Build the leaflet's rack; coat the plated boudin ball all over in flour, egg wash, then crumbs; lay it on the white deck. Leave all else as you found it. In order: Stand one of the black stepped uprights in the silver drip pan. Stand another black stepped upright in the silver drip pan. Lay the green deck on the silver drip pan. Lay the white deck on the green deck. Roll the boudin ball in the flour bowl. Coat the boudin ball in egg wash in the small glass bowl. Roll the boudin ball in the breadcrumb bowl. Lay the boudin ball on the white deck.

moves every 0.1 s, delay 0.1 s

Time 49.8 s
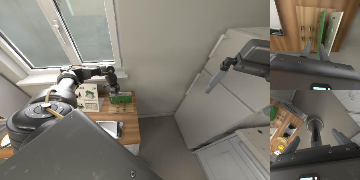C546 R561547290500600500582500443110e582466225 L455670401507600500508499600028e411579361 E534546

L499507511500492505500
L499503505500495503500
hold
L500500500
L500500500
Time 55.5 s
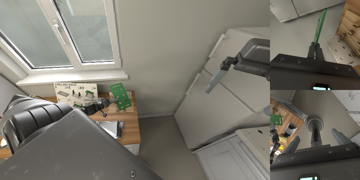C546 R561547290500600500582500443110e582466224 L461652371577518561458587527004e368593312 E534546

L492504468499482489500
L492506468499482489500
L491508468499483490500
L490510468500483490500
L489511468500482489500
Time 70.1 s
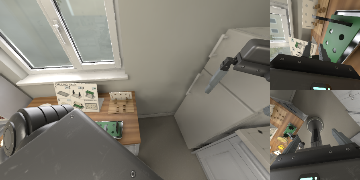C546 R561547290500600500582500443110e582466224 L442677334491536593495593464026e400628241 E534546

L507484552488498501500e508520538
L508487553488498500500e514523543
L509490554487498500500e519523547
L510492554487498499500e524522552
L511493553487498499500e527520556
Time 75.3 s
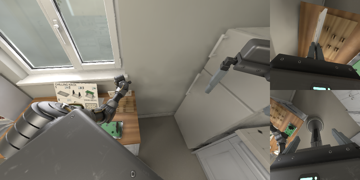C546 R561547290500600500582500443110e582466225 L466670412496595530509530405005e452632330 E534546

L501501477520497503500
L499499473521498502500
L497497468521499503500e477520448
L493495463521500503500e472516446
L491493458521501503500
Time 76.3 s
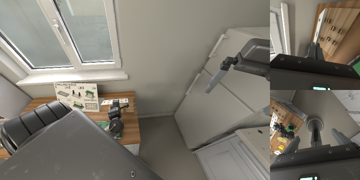C546 R561547290500600500582500443110e582466225 L457663371490550586503586450005e421645270 E534546

L482490446516504504500
L483493445517504503500
L482497445517504503500e463469453
L483503445517503502500e470470459
L483511447517504501500
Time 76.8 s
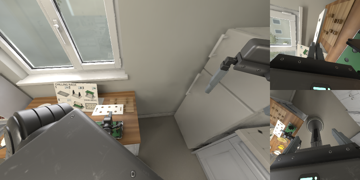C546 R561547290500600500582500443110e582466225 L449660346493526596497596474005e406635248 E534546

L485520452516504499500
L486526458514503497500
L490523469511502497500
L493518478508502498500
L497510489
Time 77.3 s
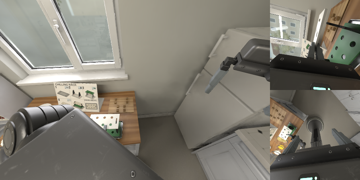C546 R561547290500600500582500443110e582466225 L442671324499502600500600498005e403627234 E534546

hold
hold
L500499500501500500500
hold
hold
hold
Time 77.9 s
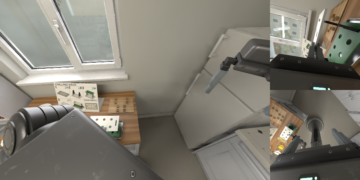C546 R561547290500600500582500443110e582466225 L442672323500500600500600500005e404627233 E534546

L499502500
L499505500
L499506500
L500506500
hold
hold
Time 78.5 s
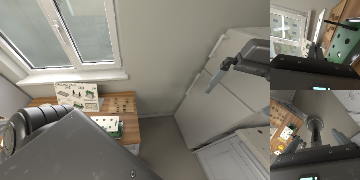C546 R561547290500600500582500443110e582466225 L442674323500500600500600500005e406628234 E534546

hold
L500502499500501501500
L501505498
L501507499
L501507500
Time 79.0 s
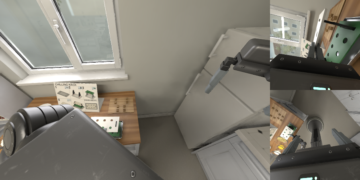C546 R561547290500600500582500443110e582466225 L442676323501500600500600500005e406628234 E534546

L500504500
L500502499
hold
hold
L500506499
L500512499
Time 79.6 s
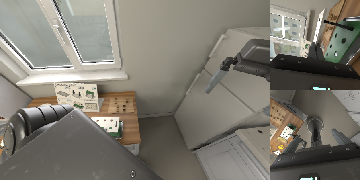C546 R561547290500600500582500443110e582466225 L442677323500499600500600501005e408629234 E534546

L500515498499501501500
L500513499
L501508499
L501503499
hold
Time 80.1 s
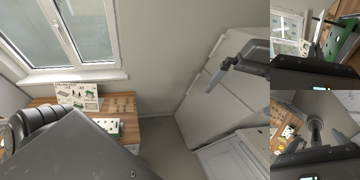C546 R561547290500600500582500443110e582466224 L442683323500500600500600500005e412631235 E534546

hold
L500501499499501500511
hold
hold
hold
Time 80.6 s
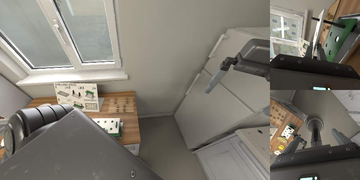C546 R561547290500600500582500443110e582466225 L442683323501500600500600500016e411631235 E534546

hold
hold
L500500488
L502499476e503495488
L509494466502503500500e502492485
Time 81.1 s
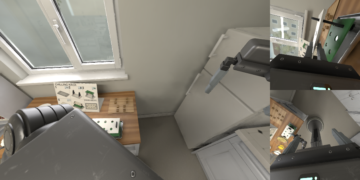C546 R561547290500600500582500443110e582466224 L442683320501501600500600499016e411631234 E534546

L520488466504508501500
L532481473506513502500
L542476483508516503507
L545474492509518503500
L546474495509519502511
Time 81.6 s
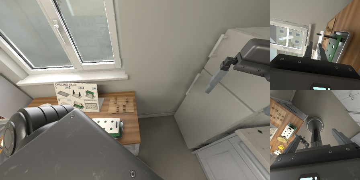C546 R561547290500600500582500443110e582466225 L456675307519492598498600508023e409627229 E534546

L546473497509520502500
L545474497509519503506
L545474497510520503500e479507539
L545474498510520503505e481507544
L543475499509520503500e484507546
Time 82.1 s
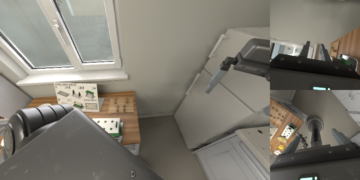C546 R561547290500600500582500443110e582466225 L479662305550479584499597525039e400629242 E534546

L543475499509519503506e487506548
L544476499509520503500
L544475499509520503507
L545474500509520504500
L544475502508519505506
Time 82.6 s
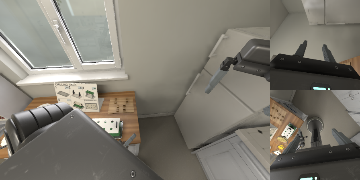C546 R561547290500600500582500443110e582466225 L500649304575471560505592538052e395632265 E534546

L545475503509520505500
L545475504509520505507
L546474506509520505500
L545474507508519506506
L545474509508519507500
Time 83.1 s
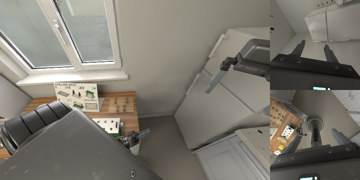C546 R561547290500600500582500443110e582466225 L523637305592472528512587549071e398634291 E534546

L545474511508519508504
L545474513508519508500
L544475515508519508500e535485565
L543475518508518509500e538479566
L543475522508518510500
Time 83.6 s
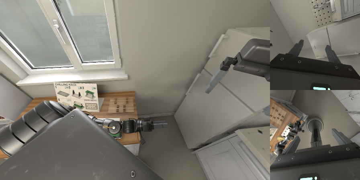C546 R561547290500600500582500443110e582466225 L545624311598482495518581555075e412631319 E534546

L542476523508517511500
L542475524508517511500
L542475524508517511500
L541476524508517511500
L537478523508515510500
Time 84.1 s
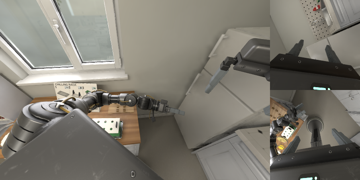C546 R561547290500600500582500443110e582466224 L566612322594501465522577560075e435615347 E534546

L533479520507513509500
L525484515505510507500
L517488510503507505500
L508494505502504503500
L502498502
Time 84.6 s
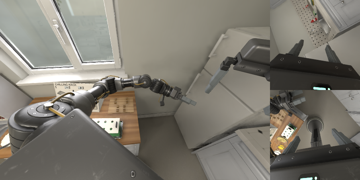C546 R561547290500600500582500443110e582466225 L579604330584516448524574562075e457596360 E534546

hold
hold
hold
B500500497
B500500490
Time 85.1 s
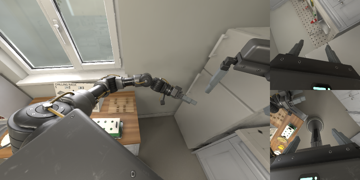C546 R561547290500600500582500443110e582466225 L579604330584517448524574563075e458596361 E534546

B500500480
B500500469
L502500498 B500500458
R502500498 B500500450
R502500498 B500500442
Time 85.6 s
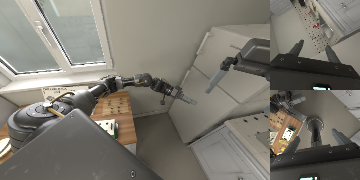C546 R561547290500600500582500443110e582466226 L580604330584516448524574563075e455596360 E534546

L501499499 B500500435
B500500429
B500500425
L500500499 B500500421
B500500421
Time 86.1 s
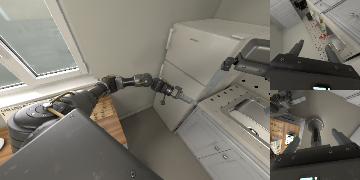C546 R561547290500600500582500443110e582466227 L580604330584516448524574563075e454596359 E534546

B500500422
B500500423
B500500427
B500500430
B500500436
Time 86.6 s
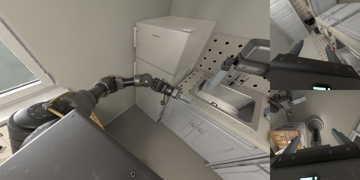C546 R561547290500600500582500443110e582466224 L580604330584517448524574563075e458596360 E534546

B501500444
B501500452
L499500501 B500500460
B500500471
L498499501 B500500482
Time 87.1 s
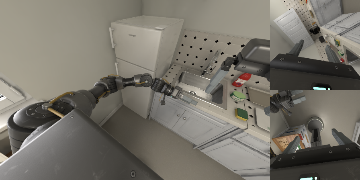C546 R561547290500600500582500443110e582466224 L580604330584517448524574563075e457596361 E534546

hold
R498500501 L498500501 B497500499
B492500501
B485500500
B479500501
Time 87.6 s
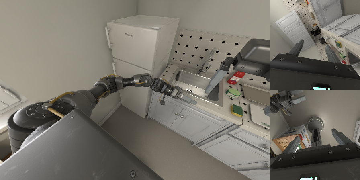C546 R561547290500600500582500443110e582466224 L579604330584517448524574563075e457596360 E534546

B473500501
B467500501
B462500501
L499499500 B456500501
B451500500
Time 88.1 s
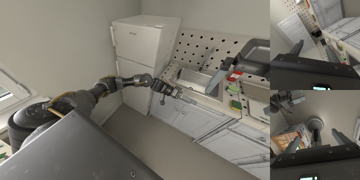C546 R561547290500600500582500443110e583466226 L579604330584517448524574563075e459596362 E534546

B447500500
B442500500
B439500500
B435500500
B432500500
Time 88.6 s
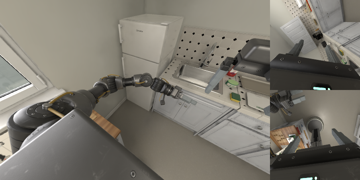C546 R561547290500600500582500443110e582466224 L579604330584517448524574563075e457596360 E534546

B430500500
B428500500
B428500500
B427500500
R501500501 B426500499
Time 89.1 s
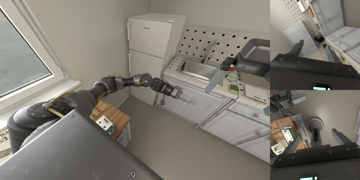C546 R561547290500600500582500443110e582466224 L579604330584517448524574563075e457596360 E534546

B428500499
B429500500
B431500500
B432500500
B435500500
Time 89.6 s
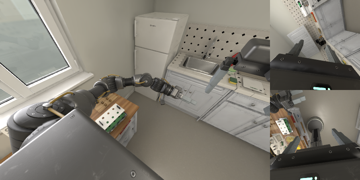C546 R561547290500600500582500443110e584466228 L579604330584517448524574563075e460596364 E534546

B438500500
B442500500
B446500500
B452500500
B456500500
